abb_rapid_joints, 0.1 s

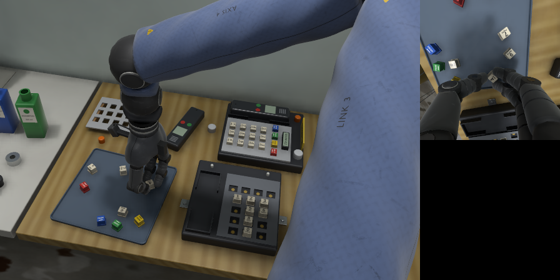R joints 117 10 -121 115 -56 14 -158, 625 64 43, 0 0 -100, 98 -18 0, 8, tips 0 -15 177, 15 14 178, -15 15 178. Torso joints 577. Base. Camera 64 -184 806, 69 13 -71, 25 -97 6
MoveAbsJ [117.4,10.2,-121.0,115.1,-56.2,13.8,-157.7], vmax, fine, tool0;
g_MoveTo 7.8;
Set_thumb [0.0,-15.4,176.9];
Set_index [15.2,14.3,178.1];
Set_middle [-15.2,15.4,178.0];
Set_torso [577.2];
Set_base [0.0,0.0,0.0];

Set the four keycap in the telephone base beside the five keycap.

MoveAbsJ [118.7,12.1,-119.3,115.7,-58.0,16.2,-150.4], vmax, fine, tool0;
g_MoveTo 0.0;
Set_thumb [0.0,-12.7,176.0];
Set_index [15.2,12.6,177.7];
Set_middle [-15.2,12.4,176.9];
